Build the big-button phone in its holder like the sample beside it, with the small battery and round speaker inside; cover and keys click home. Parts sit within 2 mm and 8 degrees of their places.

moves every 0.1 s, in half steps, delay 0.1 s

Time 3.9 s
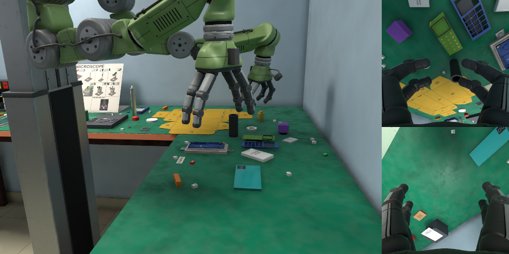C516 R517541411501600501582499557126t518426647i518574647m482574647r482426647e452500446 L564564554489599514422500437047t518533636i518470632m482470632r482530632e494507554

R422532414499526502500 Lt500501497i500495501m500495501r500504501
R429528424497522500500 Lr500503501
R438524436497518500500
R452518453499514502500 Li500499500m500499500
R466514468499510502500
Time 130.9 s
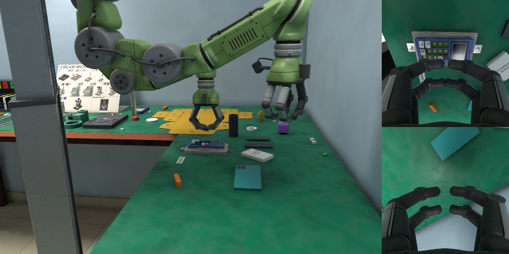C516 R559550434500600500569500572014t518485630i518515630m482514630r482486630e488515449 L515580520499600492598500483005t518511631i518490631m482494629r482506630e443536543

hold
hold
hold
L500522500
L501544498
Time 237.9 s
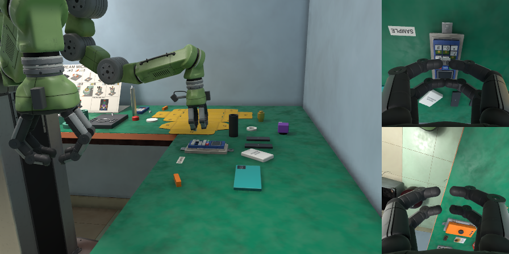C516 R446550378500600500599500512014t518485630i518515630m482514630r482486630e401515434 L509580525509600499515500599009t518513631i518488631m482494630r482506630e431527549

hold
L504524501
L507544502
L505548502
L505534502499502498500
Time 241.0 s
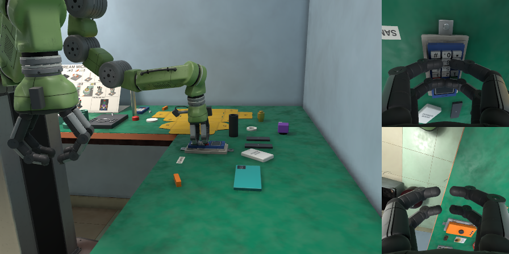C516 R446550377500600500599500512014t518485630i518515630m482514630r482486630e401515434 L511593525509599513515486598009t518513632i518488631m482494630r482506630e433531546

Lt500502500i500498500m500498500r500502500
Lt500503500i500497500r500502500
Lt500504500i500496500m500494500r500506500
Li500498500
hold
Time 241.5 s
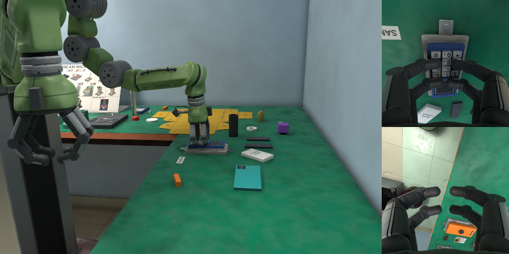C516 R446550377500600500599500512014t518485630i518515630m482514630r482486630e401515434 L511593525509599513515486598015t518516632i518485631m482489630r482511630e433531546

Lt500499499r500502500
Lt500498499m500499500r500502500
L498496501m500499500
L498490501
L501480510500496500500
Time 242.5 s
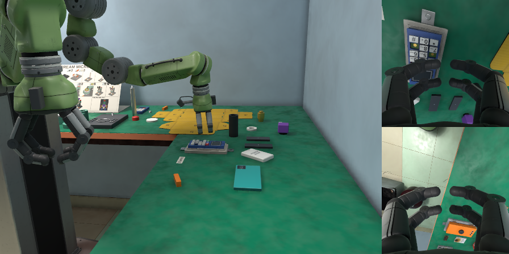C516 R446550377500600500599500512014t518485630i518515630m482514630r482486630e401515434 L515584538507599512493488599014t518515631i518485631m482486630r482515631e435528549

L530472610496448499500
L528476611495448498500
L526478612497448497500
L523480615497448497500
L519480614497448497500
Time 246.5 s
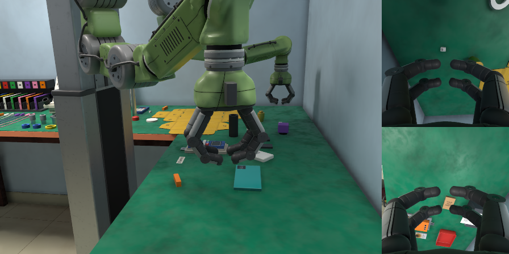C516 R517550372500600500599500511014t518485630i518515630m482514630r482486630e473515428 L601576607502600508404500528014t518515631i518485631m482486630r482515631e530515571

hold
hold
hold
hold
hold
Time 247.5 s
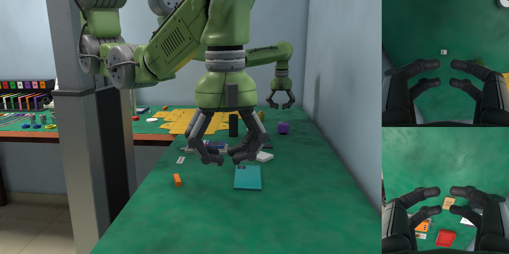C516 R518550371500600500599500511014t518485630i518515630m482514630r482486630e473515428 L603584608502600508404500528015t518515631i518484631m482484631r482515631e531517571

L503562508501500497500
L502544506
L499532503
L498522501
L497512499
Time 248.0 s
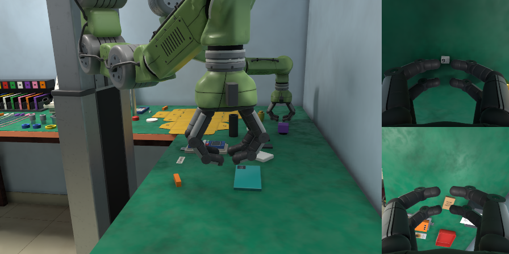C516 R518550371500600500599500511014t518485630i518515630m482514630r482486630e473515428 L604598609502600508404500528016t518516631i518484631m482484631r482515631e533520573

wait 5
L497498499
hold
hold
hold
Lt500495500i500505500m500505500r500494500
hold
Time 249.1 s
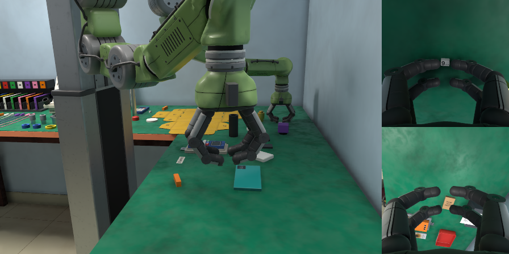C516 R518550371500600500599500511014t518485630i518515630m482514630r482486630e473515428 L604599609503600508404500528015t518515631i518484631m482484631r482515631e533521573

Lt500495500i500505500m500505500r500494500
Lt500501500i500501500m500505500r500494500
Lm500505499r500494499
Lm500505499
Lt500499499i500502499m500501499r500499499
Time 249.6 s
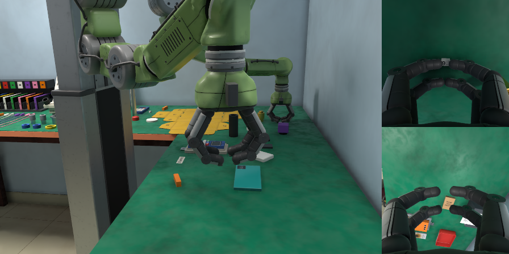C516 R518550371500600500599500511014t518485630i518515630m482514630r482486630e473515428 L604599609503600508404500528009t518513631i518487631m482492631r482506631e533521573

Lt500497498i500505498m500503498r500497498
Lt500496498i500506497m500504497r500495497
Li500507497m500505498
L497496499t500496498
L498488501
L497470497501498502500m500504498
L496448489500494500500
L493432469500484500500
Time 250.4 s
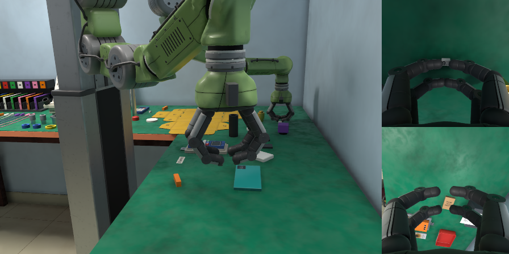C516 R518550372500600500599500511014t518485630i518515630m482514630r482486630e473515428 L603596609502600508404500528009t518513631i518488631m482493630r482505630e533520572

L485424440500470500500
L478428414500458500500
L474444397500448500500
L471460389499444503500
L466474387499442503500
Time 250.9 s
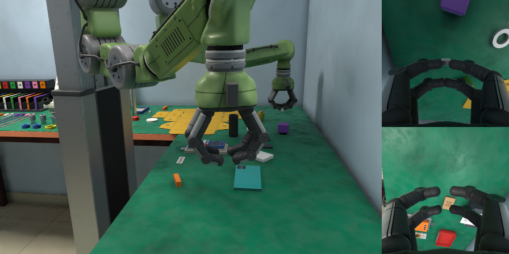C516 R518550371500600500599500511014t518485630i518515630m482514630r482486630e473515428 L600579592501600509400501499009t518513631i518488631m482493630r482505630e525517563

L463482386498442501500
L461490384498440501500
L460494387498440501500e468492465
L455498386498440501500e469504466
L453502387498440501500e470512470
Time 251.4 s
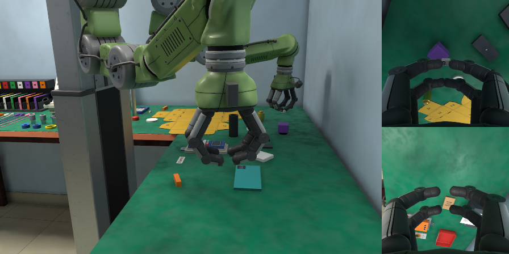C516 R518550371500600500599500511014t518485630i518515630m482514630r482486630e473515428 L590574562496600508414501448009t518513631i518488631m482493630r482505630e516514552

L451506388498440501500
L450510390498440501500
L448512391498440501500
L449514399496444501500
L454516412496450501500
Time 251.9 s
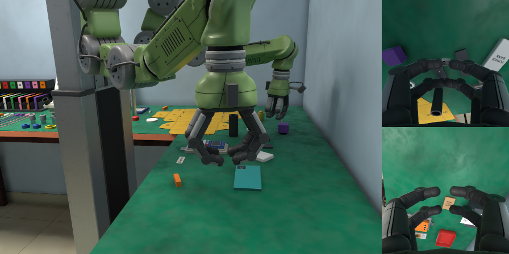C516 R518550371500600500599500511014t518485630i518515630m482514630r482486630e473515428 L578576533493600505453502412009t518513631i518488631m482493630r482505630e507513545

L463516431499460503500
L472516451498472501500
L481512471498482501500
hold
L497502499
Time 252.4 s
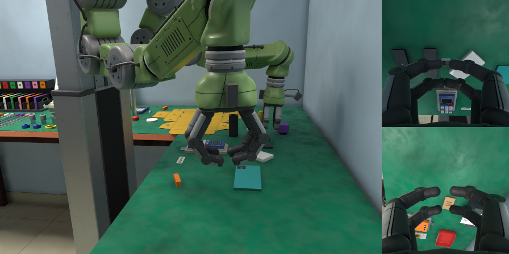C516 R518550371500600500599500511014t518485630i518515630m482514630r482486630e473515428 L569580516491600502483501401009t518513631i518488631m482493630r482505630e503513542

hold
hold
hold
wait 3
B497499500
B489497500
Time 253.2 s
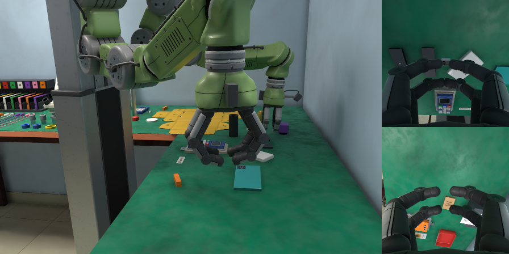C516 R518550371500600500599500511014t518485630i518515630m482514630r482486630e473515428 L569580516491600502484500401009t518513631i518488631m482493630r482505630e503513542

L497498503 B477494500
B464491500
B453488500
L490494501 B445486499
B440485499
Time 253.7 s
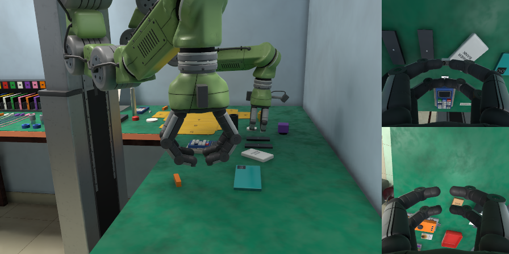C516 R504550373500600500599500511014t518485630i518515630m482514630r482486630e458515429 L555580518491600502484500401009t518513631i518488631m482493630r482505630e488512544

B437484499
B437484500
B440485500
B444486500
B451487500
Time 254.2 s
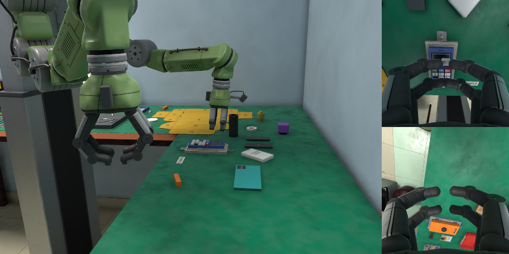C516 R469550375500600500599500511014t518485630i518515630m482514630r482486630e425515432 L521580520491600502484500401009t518513631i518488631m482493630r482505630e455513547

B461490500
B472493499
B484496499
hold
hold
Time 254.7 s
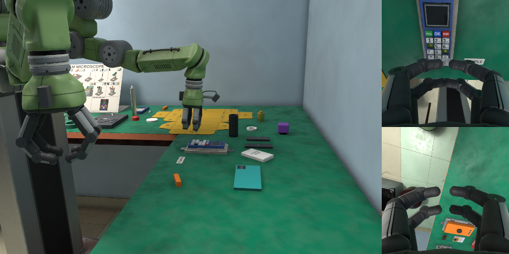C516 R449550377501600500599499511014t518485630i518515630m482514630r482486630e406515434 L501580522492600502484500401009t518513631i518488631m482493630r482505630e436513548

hold
hold
hold
hold
hold
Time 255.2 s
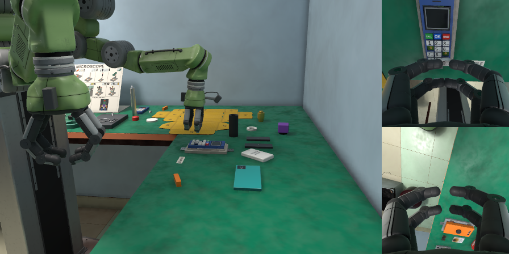C516 R451550377500600500599500511014t518485630i518515630m482514630r482486630e406515434 L503580522491600502484500401009t518513631i518488631m482493630r482505630e436513548

hold
hold
hold
L496520501
L492540503
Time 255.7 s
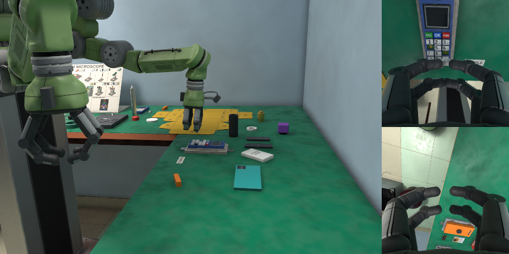C516 R450550377500600500599500511014t518485630i518515630m482514630r482486630e406515434 L503580522491600502484500401009t518513631i518488631m482493630r482505630e436513548

L491546503
L494534502
L497518503
L499506503
Le495532504
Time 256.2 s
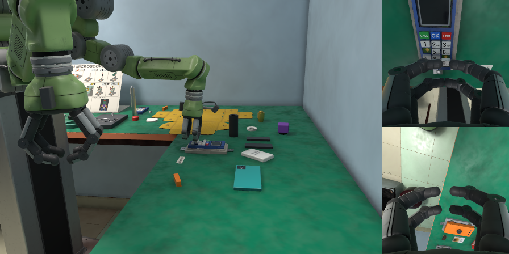C516 R450550377500600500599500511014t518485630i518515630m482514630r482486630e406515434 L501589522491600502484500401009t518513631i518488631m482493630r482505630e435516549

hold
hold
hold
L498504501498500501500
L498508501
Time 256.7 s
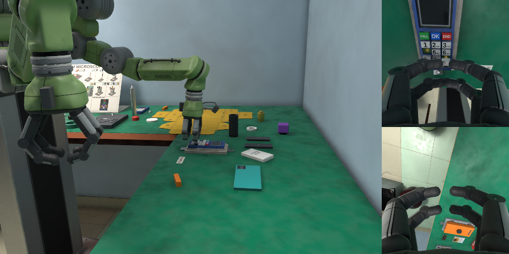C516 R450550377500600500599500511014t518485630i518515630m482514630r482486630e406515434 L501589522491600501484500401009t518513631i518488631m482493630r482505630e435518549

L497510503
L499508503
L499508503
L498506501
L498504501
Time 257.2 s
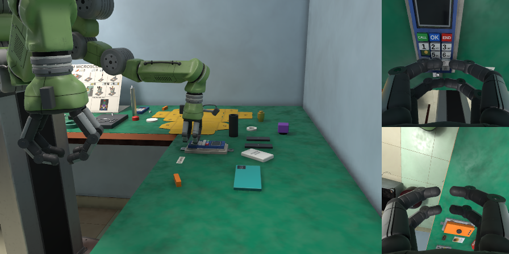C516 R450550377500600500599500511014t518485630i518515630m482514630r482486630e406515434 L501592522491600501484499401009t518513631i518488631m482493630r482505630e435519549

Le497518503
Le496518501
hold
hold
hold
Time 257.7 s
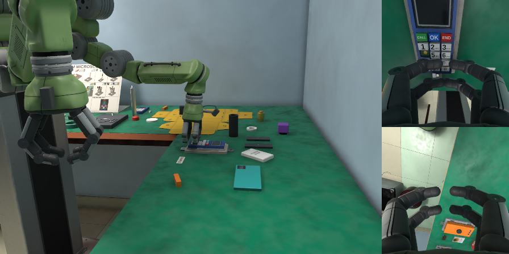C516 R450550377500600500599500511014t518485630i518515630m482514630r482486630e406515434 L501592522491600501484499401009t518513631i518488631m482493630r482505630e435521549

R519502523500482500500 Lt500497498i500505497m500503498r500497498
R542504545502464499500e511486519 Lt500499499i500502499m500501499r500499499
R564506566503448501500e517476528 Lt500501500i500499500m500499500r500501500e498506501
R578508580503436501500 L499500503t500502500m500499500r500501500
R579514590503430501500 Lt500503500i500497500m500498500r500502500
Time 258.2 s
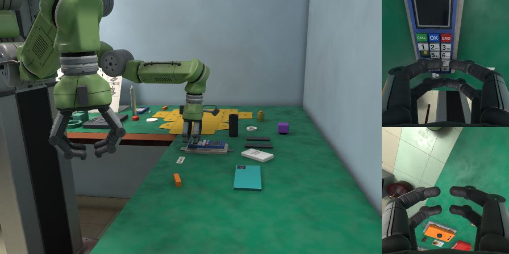C516 R460551387499600501592500539014t518485630i518515630m482514630r482486630e408512437 L501592522491600501484499401009t518513631i518488631m482492630r482506630e435521549

R579508590502430499500 Lt500503500i500496500m500497500r500502500
R578510591503430501500 Lt500503500i500496500m500497500r500503500
R574510592503430501500 L498498501t500501500
R572510593503430501500 L498492501
R571510596503430501500 L499484504t500499500i500501500m500497500r500504500
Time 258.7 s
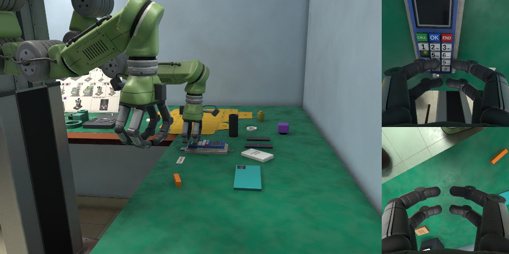C516 R481555411496600502550501587014t518485630i518515630m482514630r482486630e416511444 L501592522491600501484499401017t518517631i518483631m482489630r482509630e435522549

R569512596503430501500 L513472523499502498500r500505500
R568510599503428501500 L526462544499506496500t500499500
R564510600501430502500 L539448567499510496500e517494511
R561510599500432500500 L544436582499512496500e524494513
R554508591500438500500 L546432592501514496500r500501500e527488516
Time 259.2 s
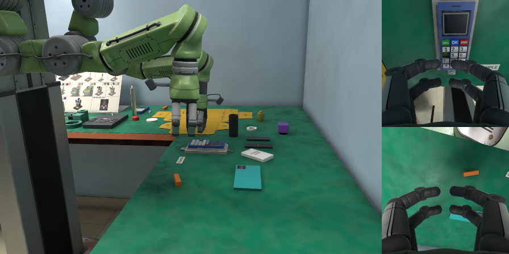C516 R499558437492600499487500599014t518485630i518515630m482514630r482486630e428508452 L508582533493600500479499402015t518516631i518485631m482486630r482514630e436520551

R545506577500448500500 L540432594501514496500e530480517
R532504559500460500500 L536430593501514496500e533486520
R519504540500472500500e517478517 L532430595501514496500e533488522
R509500520502486499500 L528430596501514496500
R502496506501496497500 L524432596501512496500
